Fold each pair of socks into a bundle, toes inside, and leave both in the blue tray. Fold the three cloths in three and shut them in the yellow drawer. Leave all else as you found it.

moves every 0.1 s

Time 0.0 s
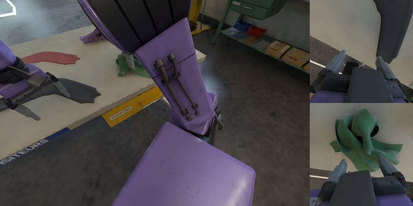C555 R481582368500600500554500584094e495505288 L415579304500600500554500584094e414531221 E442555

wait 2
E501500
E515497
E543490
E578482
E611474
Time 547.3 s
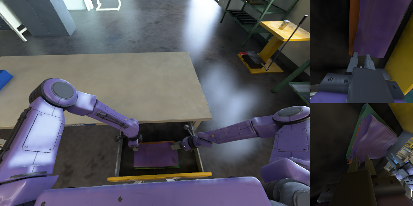C554 R529692304435576506436449442024e611582290 L470691301501598480504480402024e425566305 E497554

R504499506503498500500 L499499507
R506496509505496499500 L499496512501499500500
R508493511507495498500 L499493514
R508486511508495497500 L499487513502499500500e493490498
R508479509508496496500 L499480510502500500500e492485497
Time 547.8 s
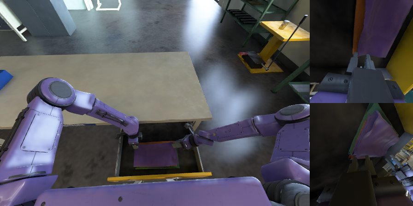C554 R531691307436576507439454436024e612579290 L470689305501598481505481402024e424565304 E497554

R508474507507497496500 L499475507504500500500e496479497
R508472505506498498500 L499473504505500501500e497472496
R508472503505499500500 L498472503507500501500
R508473502504500502500 L497472502508500501500
R509473501503500503500 L497472501508500500500
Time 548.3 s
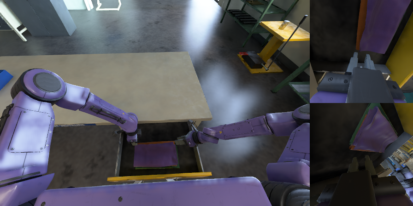C554 R534682309437577512439461431024e616571286 L469681307501599487505487401024e423555303 E497554

R509473501503500503500 L497472500508500500500
R509473501503500503500 L496472500508500500500
R510474501503500503500 L496473500509500501500e503468490
R511474501503500503500 L495474501509500501500
R512474501503500503500 L496475501510500501500
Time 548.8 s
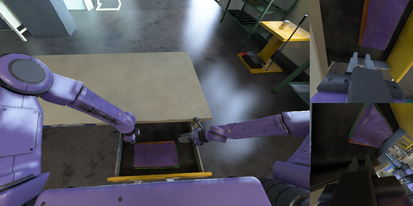C554 R538670309434574515441462429024e620562281 L468669307500600500505500400024e424543299 E497554

R512475502503499504500 L495476502511500501500
R513475502502499504500 L495476502512500501500
R514476503502499504500 L494477502512500501500
R515476503502499504500 L493477503512500500500
R515477503502500504500 L493479503511500500500
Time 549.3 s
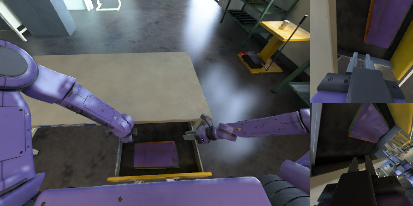C554 R543661310431570517443461427024e620552277 L466660308499599515505515401024e426532294 E497554

R515479503502500504500 L493481503511500500500
R513482502502500503500 L494484502509500501500
R511486502501500503500 L496487502508500501500
R508490501 L497491502
hold
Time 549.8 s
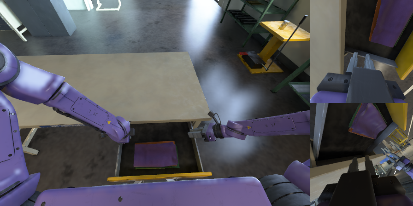C554 R548654311428566519445461427024e620545273 L463654309498596527505527404024e423528291 E497554

hold
L499499500501500500500
hold
hold
hold
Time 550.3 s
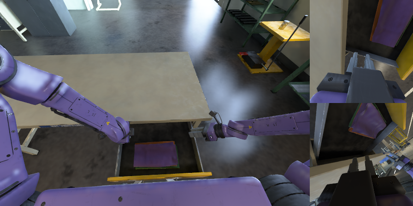C554 R549654311427566519445460427024e620544273 L463653309499596528505528404024e423527290 E497554

hold
B497500500
B486500500
B471500499
B457500495
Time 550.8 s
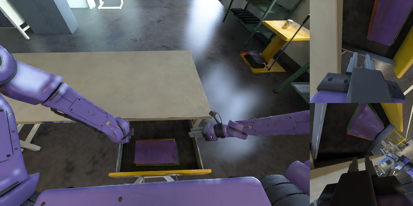C555 R549654310427566518445460427024e620544273 L463654308499596527505527404024e423527290 E497554

B447501492
B440501492
B437501494
B440501495
B446502496
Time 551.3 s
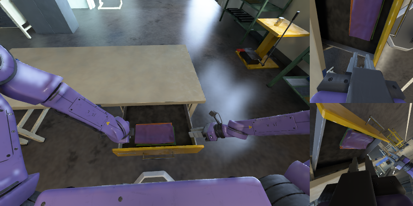C554 R549654311427566519445460427024e620545276 L463653309498596528505528404024e423528294 E497554

B457502497
B471501499
B486501501
hold
hold
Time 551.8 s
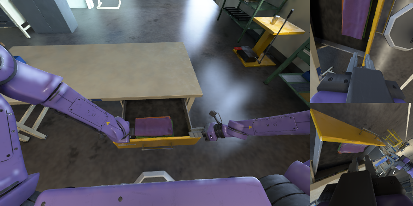C554 R549654311427566519445460427024e620545273 L463653309498596528504528404024e423527290 E497554

R500500502500499500500
R500499499
hold
hold
hold
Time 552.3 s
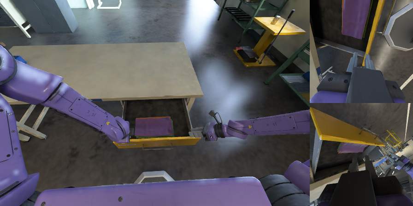C554 R549653311427566518445460426024e620544273 L463653309498596528505528404024e423528291 E497554

L504502499503500501476 B500500500
L510503497508500501500
L518505493514500501500
L526507492519500501500
L531510490522500500500
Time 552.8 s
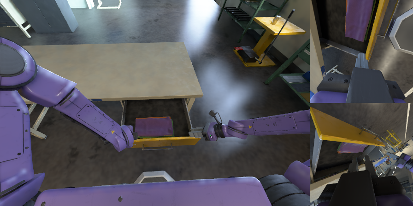C554 R549653311427566518445460426024e620544273 L467655308497592538504538408000e427531294 E497554

L535511489523501500500
L536512487524501499500
L536513486524501500500e562551516
L537515483523501500500e555563513
L537517482522500500500e545574510
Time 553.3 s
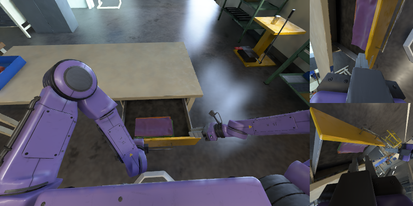C554 R549653311427566518445460426024e620544273 L481660303496575566503567425000e449548302 E497554

L536519483522500500500e538580505
L534522485521501500500e531580499
L532526488519501500500e521580494
L529530491515501500500e510577490
L523532497511501501500e500568489
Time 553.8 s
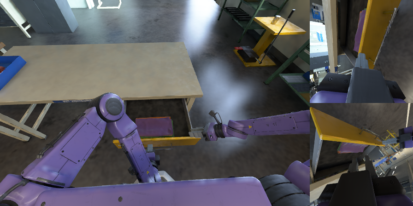C554 R549654311427566518445460426024e620544273 L493669298496557582503582443000e460578302 E497554

L517531503508501501500e493555490
L510527509e490540492
L505521512e489524496
L502514513e488514499
L500509512e488509500
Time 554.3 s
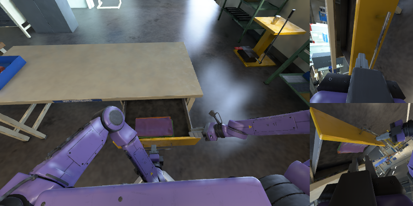C554 R549653311427566518445460426024e620544273 L498679301496551586502586449000e457594299 E497554

L499505511e487506501
L499502510e487504502
L499501510e487503502
L499500511e488503502
L499500511e491500502
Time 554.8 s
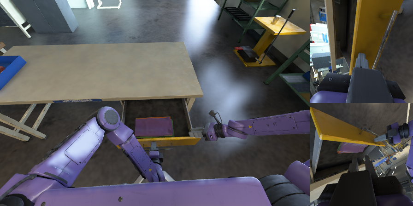C554 R549653311427566518446460426024e620544273 L497680304496552586502586448000e453596299 E497554

L499500512
L499499514
L499499518
L499499522
L499500524
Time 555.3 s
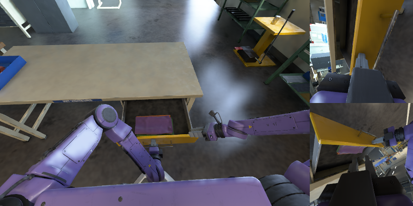C554 R549653311427566518445460426024e620544273 L497680310496552585502585448000e451594301 E497554

L499500526
L499500528
L499499528
L499499529e495489504
L498499529
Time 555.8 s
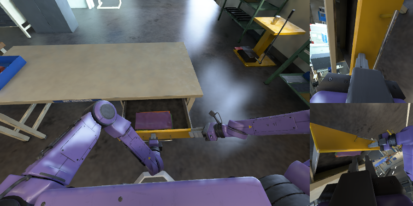C554 R549653311427566518445460426024e620544273 L497680319496552585502585448000e451589302 E497554

L498499529
L498499529
L498499529
L498499529
L498499530
